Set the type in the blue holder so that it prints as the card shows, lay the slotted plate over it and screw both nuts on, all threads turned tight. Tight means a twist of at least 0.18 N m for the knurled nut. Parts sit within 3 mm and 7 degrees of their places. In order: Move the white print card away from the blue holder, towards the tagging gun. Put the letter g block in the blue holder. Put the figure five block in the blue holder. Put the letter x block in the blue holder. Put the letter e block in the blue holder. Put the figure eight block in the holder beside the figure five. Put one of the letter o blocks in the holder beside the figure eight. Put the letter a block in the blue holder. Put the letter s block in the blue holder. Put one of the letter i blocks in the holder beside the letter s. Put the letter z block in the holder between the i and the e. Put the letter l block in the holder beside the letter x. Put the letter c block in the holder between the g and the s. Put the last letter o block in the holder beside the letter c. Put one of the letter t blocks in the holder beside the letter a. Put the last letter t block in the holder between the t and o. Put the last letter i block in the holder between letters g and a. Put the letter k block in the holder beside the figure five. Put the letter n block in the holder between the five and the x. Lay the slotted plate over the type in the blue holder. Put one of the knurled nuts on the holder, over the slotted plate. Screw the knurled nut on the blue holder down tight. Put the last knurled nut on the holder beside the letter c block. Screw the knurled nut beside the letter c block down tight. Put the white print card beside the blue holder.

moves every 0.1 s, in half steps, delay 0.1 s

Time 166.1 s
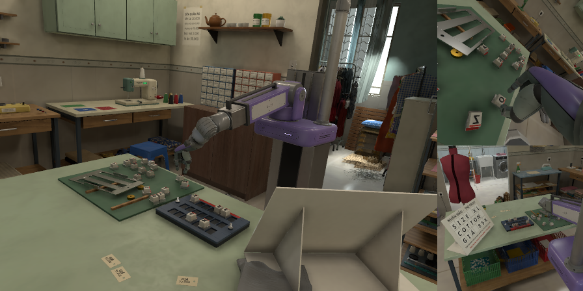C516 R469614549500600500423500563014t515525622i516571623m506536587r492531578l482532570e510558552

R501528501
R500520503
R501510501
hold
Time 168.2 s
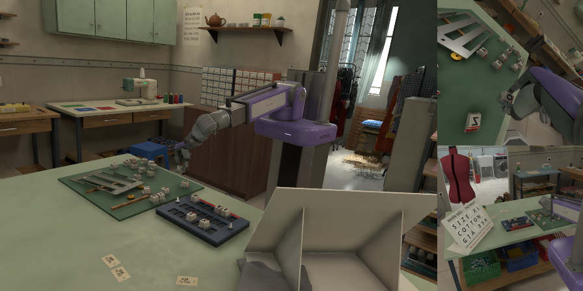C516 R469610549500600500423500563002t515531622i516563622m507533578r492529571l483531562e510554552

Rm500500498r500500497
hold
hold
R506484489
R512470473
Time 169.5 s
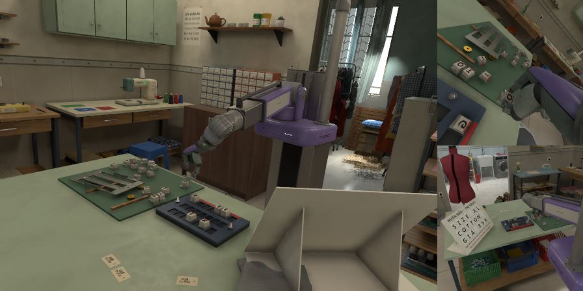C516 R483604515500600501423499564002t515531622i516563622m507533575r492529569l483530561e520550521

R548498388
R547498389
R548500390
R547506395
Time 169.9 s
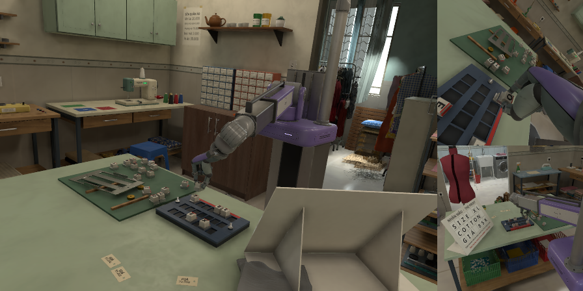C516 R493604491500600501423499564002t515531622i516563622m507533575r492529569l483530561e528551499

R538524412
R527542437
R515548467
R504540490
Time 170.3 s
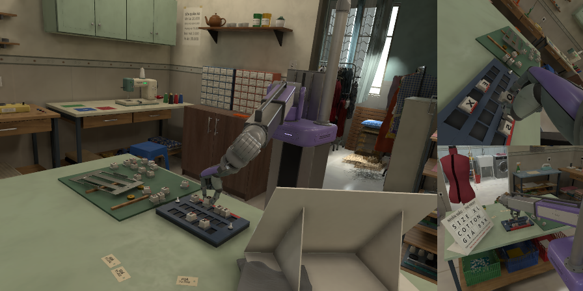C516 R502609472500600501423499564002t515531622i516563622m507533575r492529569l483530561e534555481

R500522503
hold
hold
hold
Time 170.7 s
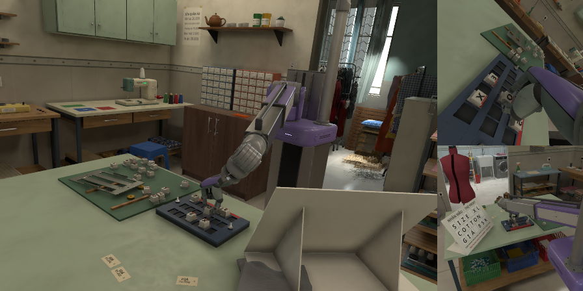C516 R502615471500600500423500563002t515531622i516563622m507533575r492529569l483530561e534560479

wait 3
R501504501
R500510500
R500510500
R500506503
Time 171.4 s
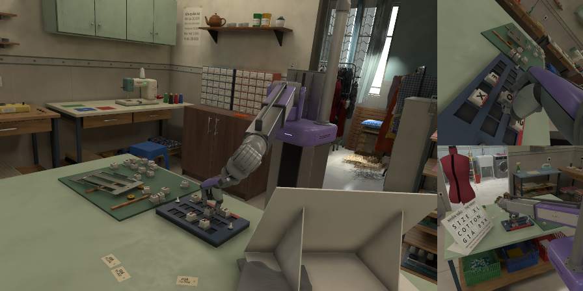C516 R502616470500600500423500563002t515531622i516563622m507533575r492529569l483530561e534561479

R500506503
R500506503
R500506503
R500504503
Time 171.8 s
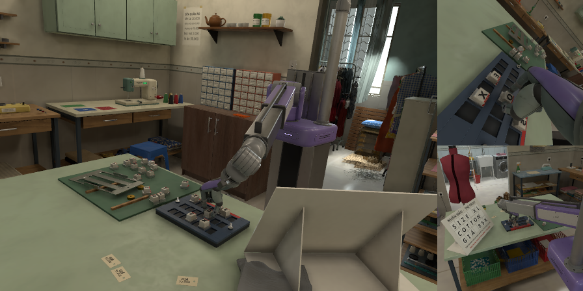C516 R502618470500600500423500563002t515531622i516563622m507533575r492529569l483530561e534563479

R500502503
hold
hold
Rt500504499i500496499
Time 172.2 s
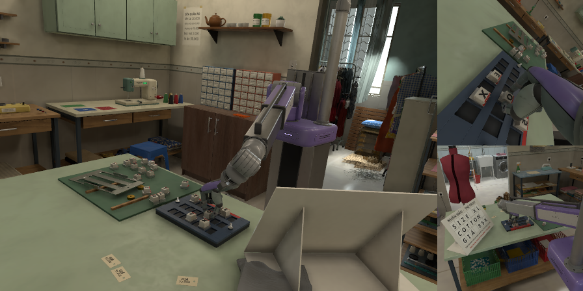C516 R502619470500600500423500563002t515531622i516563622m507533575r492529569l483530561e534564479

Rt500501500i500499500r500500499l500501500
Rt500499500i500501500r500500501l500500501
Rr500500501l500500501
Rt500499500i500501500r500500499l500499500
Ri500501500r500500499
Rt500497500i499503501
Rt500495500i499506501m500501503r500501503l500501502
Rm500500505r499501504l500501505
Rm500500506r499502505
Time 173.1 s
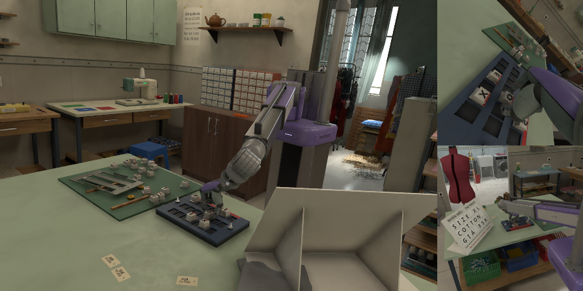C516 R502619470500600500423500563010t515526622i515568623m507533577r492529571l483530562e534564479

Rm500501506r499500504l500501506
Rm500501503r500501503l500502505
Rm500501503r500501503
Rm499501503
Rl500500502
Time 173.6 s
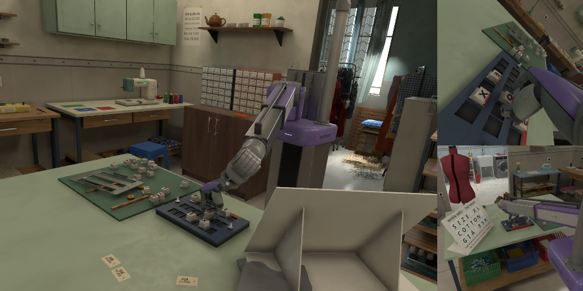C516 R502619470500600500423500563013t515524622i515571623m507534584r492531578l482532569e534564479

R501496501m500501502
Rm500502501
R500496503
R500496503
R500490503
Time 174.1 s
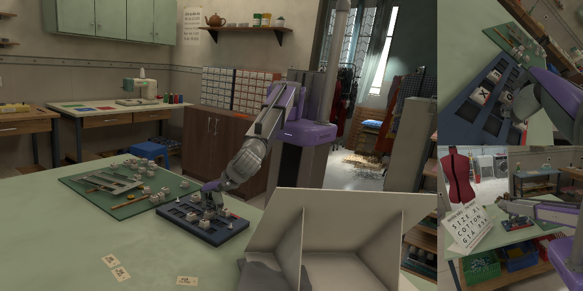C516 R502619470500600500423500563014t515524622i515571623m506536586r492532578l482532570e534564479

R500482503
R500470503
R497460503
R493452507
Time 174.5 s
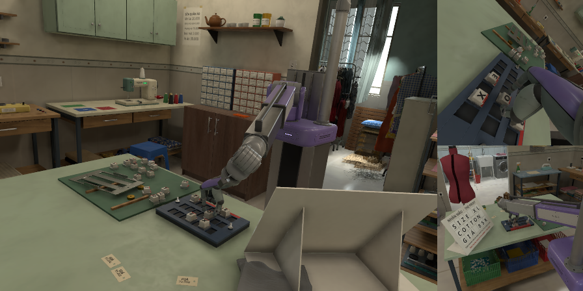C516 R502616470500600500423500563014t515524622i515571623m506536586r492532578l482532570e534561479

R485450516
R462452539
R439456560
R422472577
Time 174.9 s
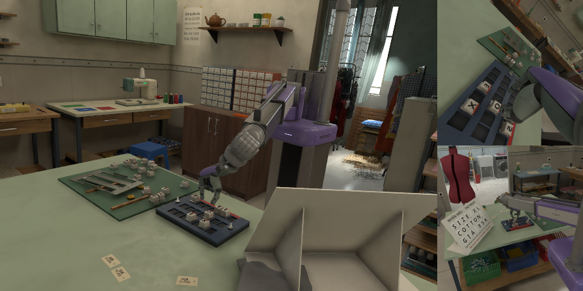C516 R498606474500600500423500563014t515524622i515571623m506536586r492532578l482532570e531552483

R412488587
R407496593
R408498592
R406498590
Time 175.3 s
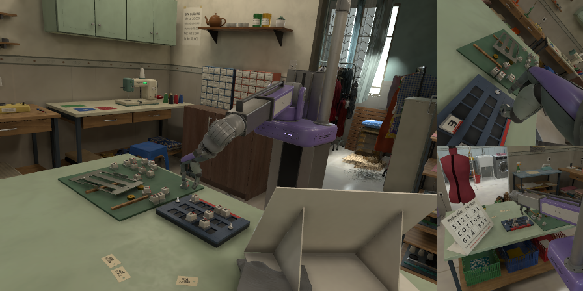C516 R481603491500600500423500563014t515524622i515571623m506536586r492532578l482532570e516549499

R406498590
R407498593
R408498592
R407498593
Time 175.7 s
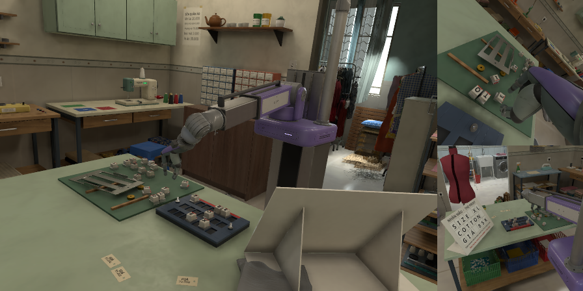C516 R461603509501600500423501563014t515524622i515571623m506536586r492532578l482532570e500549515

R405498592501502501500
R406500590
R408502589
R419512580499500501500
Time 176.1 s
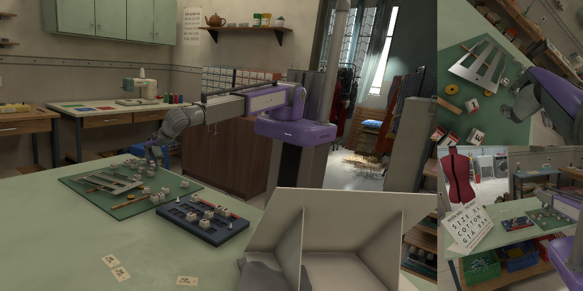C516 R442603528501600500423500564014t515524622i515571623m506536586r492532578l482532570e483549531

R434526567
R460536542
R482538519
R494524506
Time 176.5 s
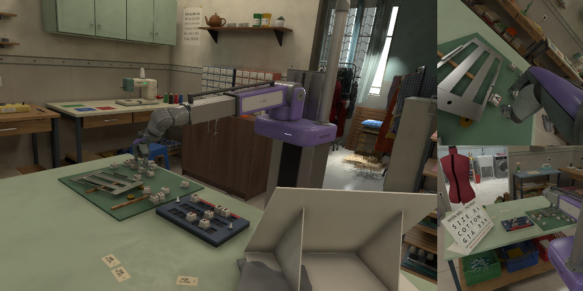C516 R428608542501600500423501564014t515524622i515571623m506536586r492532578l482532570e471554542

hold
hold
hold
hold
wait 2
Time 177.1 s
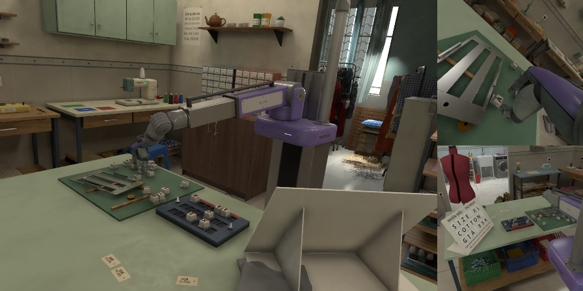C516 R427611542500600500423500564014t515524622i515571623m506536586r492532578l482532570e470556543

hold
hold
R501498501
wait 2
R496514499
R493530496500498500500
R494536497
R497534500
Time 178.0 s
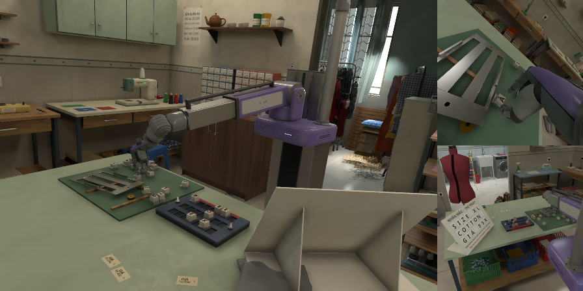C516 R426614542500600500423500564014t515524622i515571623m506536586r492532578l482532570e470559542

R500528503
R501520501
R501510501
hold
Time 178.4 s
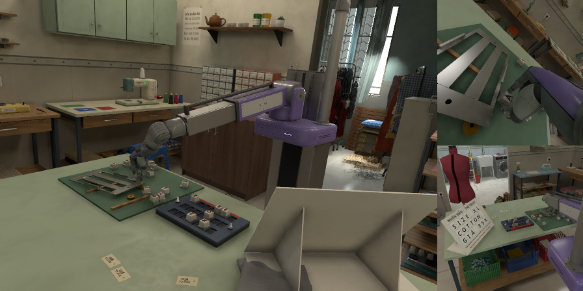C516 R426620542500600500423500563014t515524622i515571623m506536586r492532578l482532570e469565542

hold
Rt500503500i501493499
Rt500505500i501492499
hold
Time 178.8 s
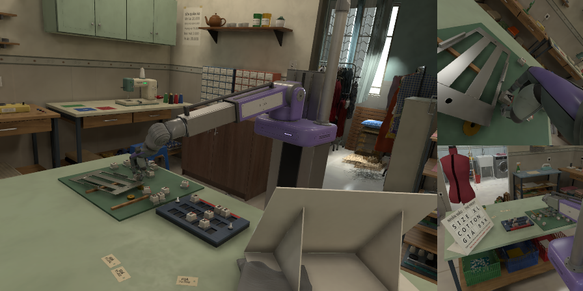C516 R426621542500600500423500563011t515526622i515567623m506536586r492532578l482532570e469565542

Rt500504500i500499500
Rt500504500
Rt500504500
Rt500499500i500499500
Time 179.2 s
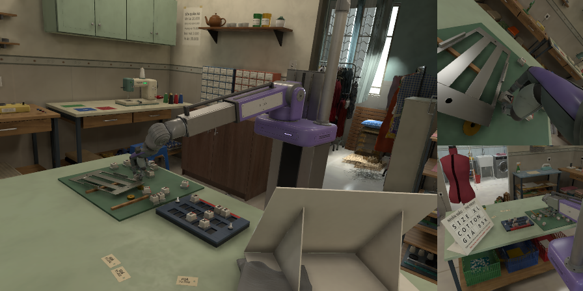C516 R426621542500600500423500563005t515530622i515565623m506536586r492532578l482532570e469565542

Rt500501500i500502500
Rt500506498i500497499m500499499r500499498l501500499
Rt501508498i501496499m500498496r500499496l501499497
R501490501l501499496
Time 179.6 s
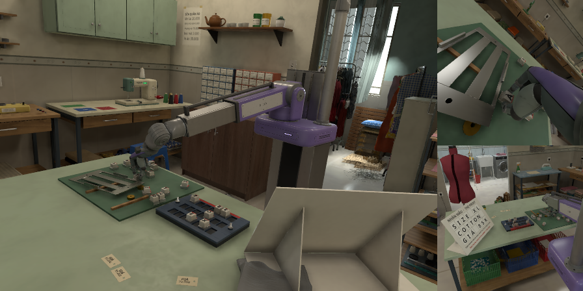C516 R426621542500600500423500563004t515532622i515565622m506536586r492531578l482532570e469565542

R501474501t501505499i501495500m500498496r500499496l501499496
R501454501m500498496r500499496l501500496
R499438501m500499496r500499496
R500446503t500505499i500494499m500499496r500499496l501500497
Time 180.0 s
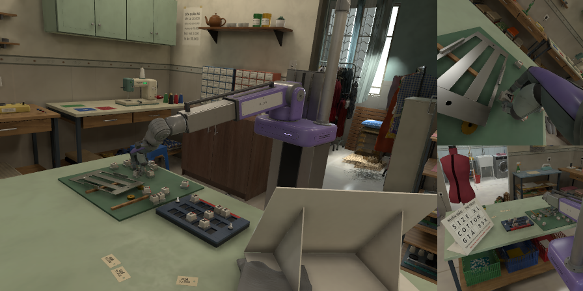C516 R426615541500600500423500563002t515533622i516565623m506533581r492530573l483531564e469561542

R501470501t500506498i500494499m500500497r500499496
Rt500507498m500500497r500500496
hold
hold
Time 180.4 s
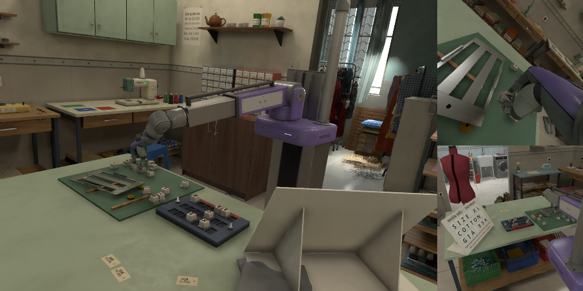C516 R426609541500600500423500563002t515532622i515564622m506533577r492529569l483531561e470555542

R511484494
R528468483
R553468465
R577478449
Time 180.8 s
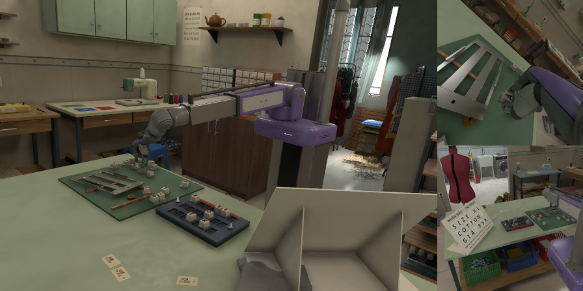C516 R430606539500600500423500563002t515532622i515564622m506533576r492530569l483531561e472553541

R595490436
R602496429
R606498425
R609500425
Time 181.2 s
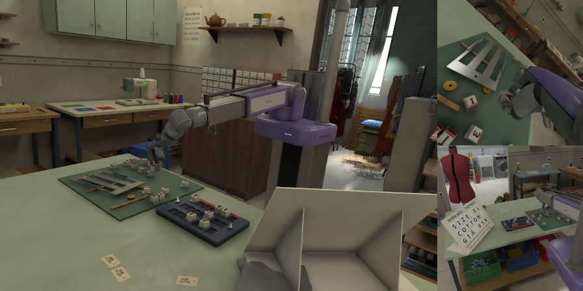C516 R449604525500600500423500563002t515532622i515564622m506533576r492530569l483531561e488551530

R608500426
R608500426
R606498428499502499500
R606498428
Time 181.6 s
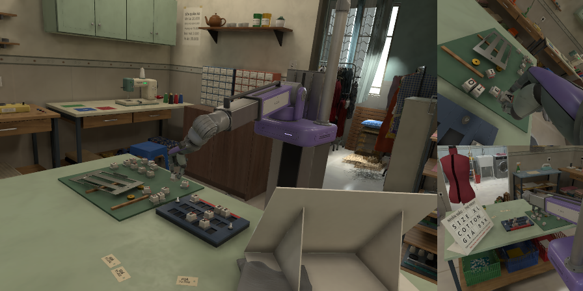C516 R472604509499600500423500563002t515532622i515564622m506533576r492530569l483531561e507551517

R606500425
R605504426
R590524439
R569542455
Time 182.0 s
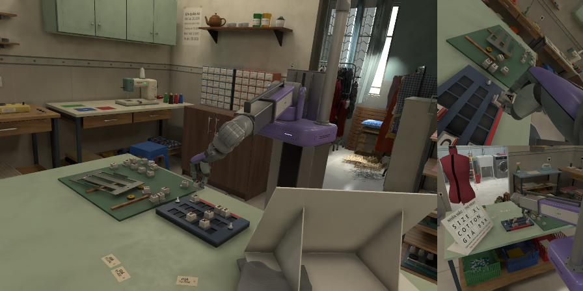C516 R493605494499600500423499564002t514532622i515564622m506533576r492530569l483531561e526551504

R538550475
R514544491t502507498
R500526500
hold
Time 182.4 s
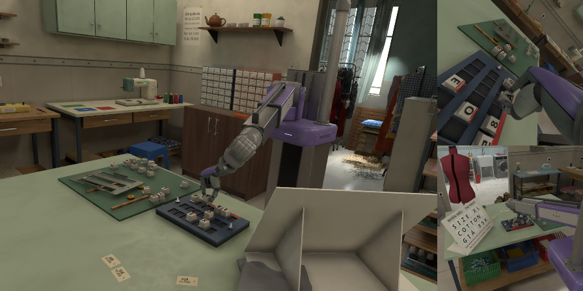C516 R500615489500600500423500564002t515532622i515564622m506533576r492530569l483531561e533559498

hold
hold
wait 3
R500502503
R500508503500498500500
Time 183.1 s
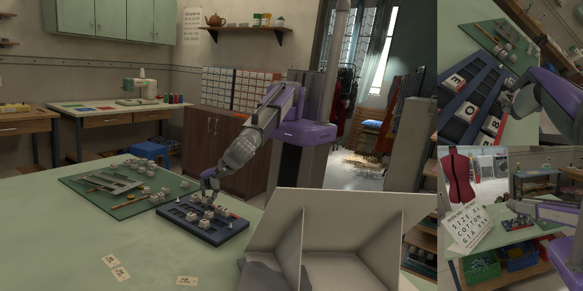C516 R500615489500600500423500564002t515532622i515564622m506533576r492530569l483531561e533560498

R500510503
R500508503
R500506503
R500506503
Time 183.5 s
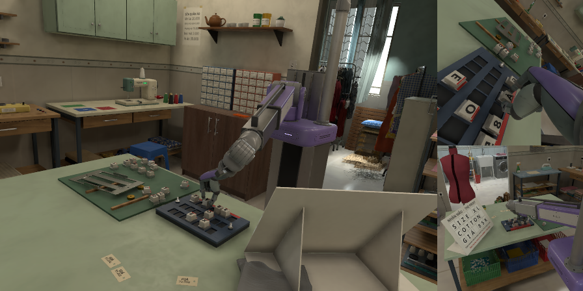C516 R500618490500600500423500563002t515532622i515564622m506533576r492530569l483531561e533562498

R500504503
R500506503
Rt499507498
hold
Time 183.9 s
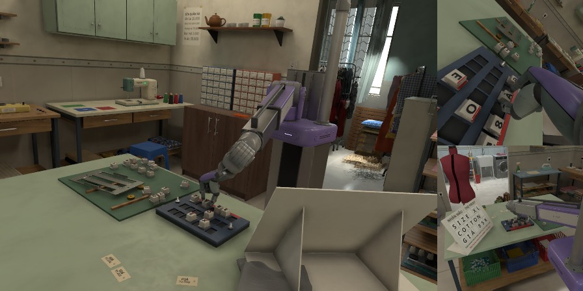C516 R500619489500600500423500563002t516532622i515564622m506533576r492530569l483531561e533563498

hold
hold
Rt500504499i501498500r500500499
Rt501500500i500499500r500499500l500499500
Rt500499500i500501500r499500500l499500500
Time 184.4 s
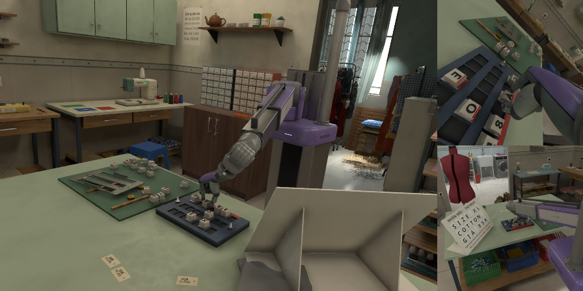C516 R500619490500600500423500563002t515532622i516564622m506533576r492530569l483531561e533563498

Rt500499500r500501500l500501500
Rt500499500i500501500r500501500l501501500
Rt500499500i500501500l501500500
Rt500495500i500505500m500500501l500500501
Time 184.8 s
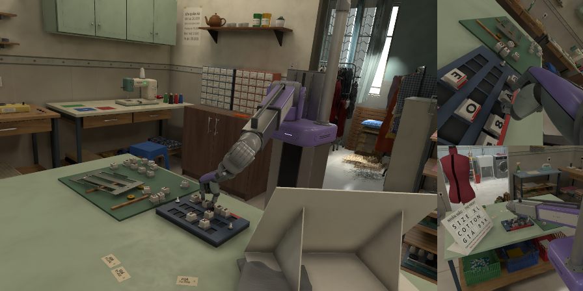C516 R500619490500600500423500563004t516530622i515566623m506533576r492530569l483531561e533563498

Rt500494500i500506500m500501503r500500503l500500502
Ri499504500m500502505
Rm500502505r499501503l500500506
Rr499501506l500501507
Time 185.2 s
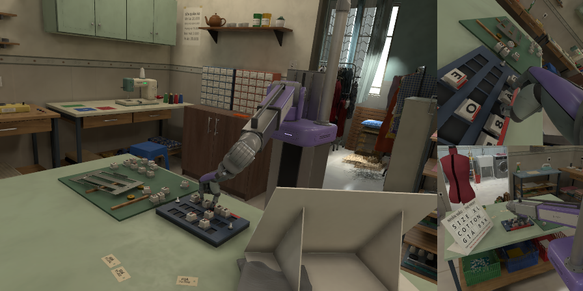C516 R500619490500600500423500563012t516525622i515571623m506534579r492530572l483531562e533563498

R500496503t499500500m500501503r500500504l500501506
Rm500501503r500501503l500502504
Rl500501502
R499492501m500501502l500501502
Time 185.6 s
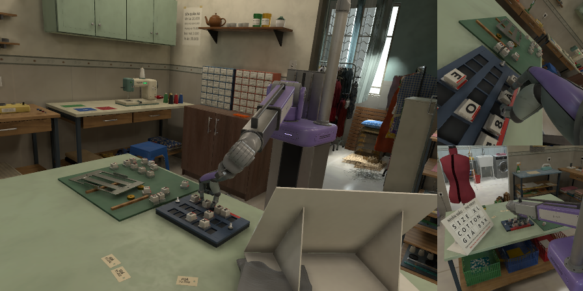C516 R500619490500600500423500563014t515524622i515571623m506536583r492531577l482532569e533563498

R499486501m500500502
R500476503
R501464501
R497456506500498500500m500500501
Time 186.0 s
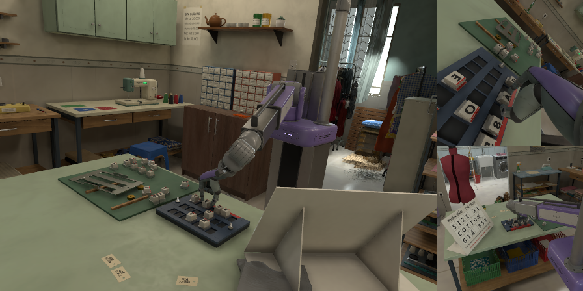C516 R500617490500600500423500563014t515524622i515571623m507536586r491532578l482532570e533561498

R493452513500496500500
R478452531500490500500
R460454556500480500500
R442464580500472500500
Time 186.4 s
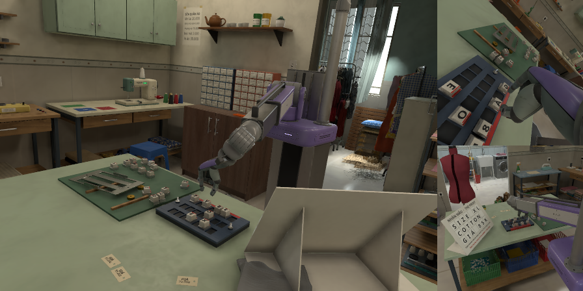C516 R498607492500600500420500561014t515524622i515571623m507536587r491532578l482532570e532553502

R429480596500466500500
R424494604500462500500
R421498607499462501500
R421498607499462501500
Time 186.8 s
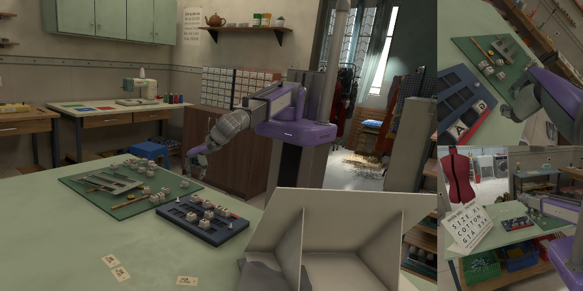C516 R484603510501600500409501540014t515525622i515571623m507536587r491532578l482532570e523549524

R421500607500462503500
R422500606500462503500
R421498607500462503500
R421498607499462501500
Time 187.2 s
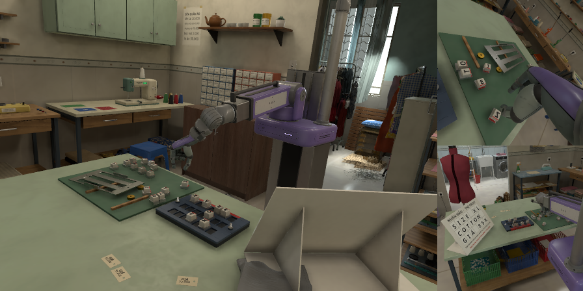C516 R468603532501600500401501514014t515525622i515571623m507536587r491532578l482532570e512549551

R421500607500462500500
R421500607501462501500
R421500604500462503500
R421500607499462501500
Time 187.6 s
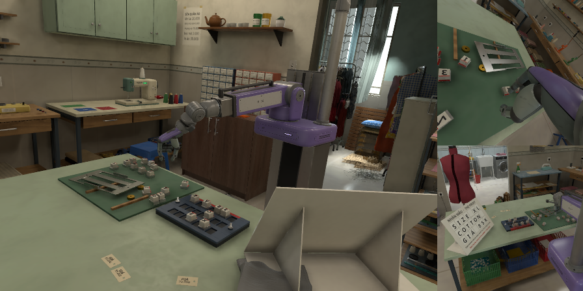C516 R452603554501600500401501486014t515525622i515571623m507536587r491532578l482532570e499548575

R421498607499462501500
R421498607500462503500
R422498606501462501500
R428506597501466501500
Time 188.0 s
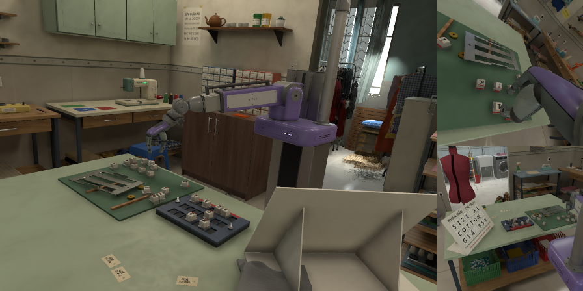C516 R435603576501600500409500459014t515525622i515571623m507536587r491532578l482532570e482549598

R437520584500470500500
R454534561500476500500
R475540534
R492532514501496501500
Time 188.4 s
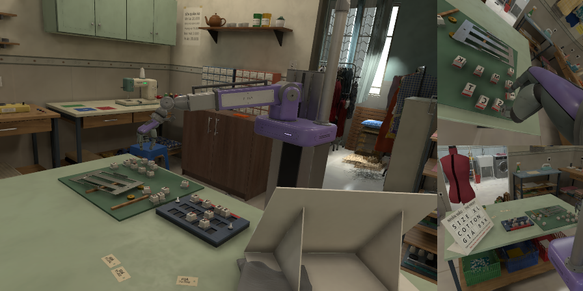C516 R422607593501600500420500440014t515525622i515571623m507536587r491532578l482532570e466552616

R500514503
hold
hold
hold
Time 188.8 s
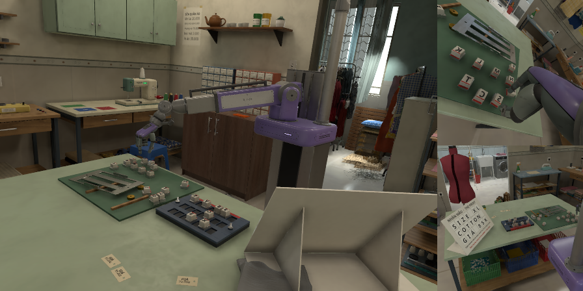C516 R421611595500600500421500439014t515525622i515571623m507536587r491532578l482532570e465556618

hold
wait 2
R503514494500498500500
R504530487500496500500
R504538490
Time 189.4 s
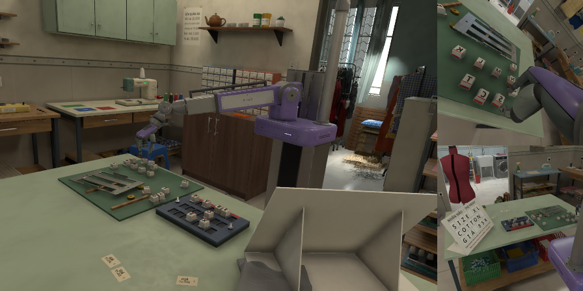C516 R421613594500600500421500438014t515525622i515571623m507536587r491532578l482532570e465557617

R503534497
R501530501
R500520500
R500510500
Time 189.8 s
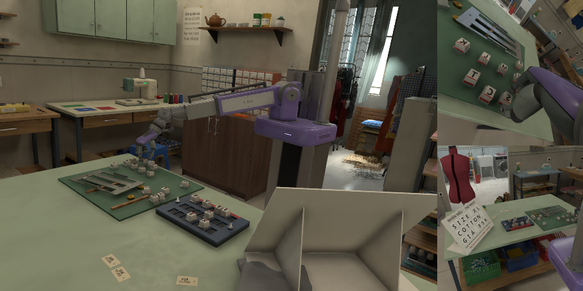C516 R421620593500600500422500438014t515525622i515571623m507536587r491532578l482532570e465563616

hold
hold
Rt500504500i500499500
Rt500506500i500495500
Ri501492500
